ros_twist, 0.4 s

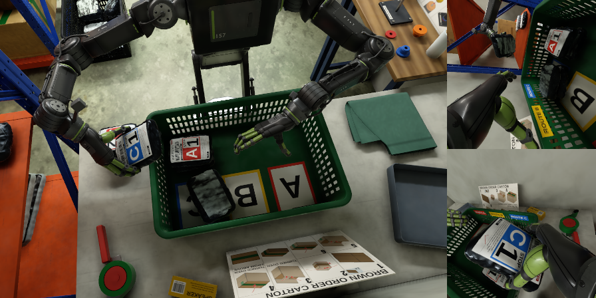R 445 -373 313, -21 71 -67, 98 10 -19, 96, tips 15 -16 121, 20 113 119, 4 112 121, -13 112 119, -28 105 102. L 518 2 276, 64 -26 -73, 21 96 -15, 96, tips 15 33 109, 21 -126 109, 4 -127 111, -13 -128 107, -30 -122 87. Base. Camera 835 -171 1087, -40 7 -91, 18 98 -1

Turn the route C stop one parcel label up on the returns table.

right_twist: {linear: {x: 0.026, y: -0.166, z: -0.169}, angular: {x: -0.57, y: -0.16, z: -0.10}}
right_gripper: {position: 0.096}
right_thumb: {thumb_x: 0.000, thumb_y: 0.000, thumb_z: 0.000}
right_index: {index_x: 0.000, index_y: 0.000, index_z: 0.000}
right_middle: {middle_x: 0.000, middle_y: 0.000, middle_z: 0.000}
right_ring: {ring_x: 0.000, ring_y: 0.000, ring_z: 0.000}
right_little: {little_x: 0.000, little_y: 0.000, little_z: 0.000}
left_twist: {linear: {x: 0.099, y: -0.103, z: -0.120}, angular: {x: 0.13, y: 0.39, z: 0.41}}
left_gripper: {position: 0.096}
left_thumb: {thumb_x: 0.000, thumb_y: 0.000, thumb_z: 0.000}
left_index: {index_x: 0.000, index_y: 0.000, index_z: 0.000}
left_middle: {middle_x: 0.000, middle_y: 0.000, middle_z: 0.000}
left_ring: {ring_x: 0.000, ring_y: 0.000, ring_z: 0.000}
left_little: {little_x: 0.000, little_y: 0.000, little_z: 0.000}
cmd_vel: {linear: {x: 0.000, y: 0.000}, angular: {z: 0.000}}
